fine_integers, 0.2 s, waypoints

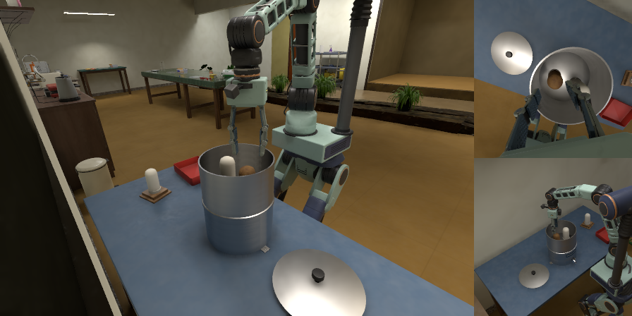R 470 153 334, 0 0 -100, 63 -78 0, 62. Base. Camera 867 608 593, -55 -71 -43, -78 63 -4
46951,15307,33425,29605,10460,-47,6155,0,0,0

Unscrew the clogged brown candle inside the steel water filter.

47171,11165,33425,30692,6641,-51,6157,-6,22,-1
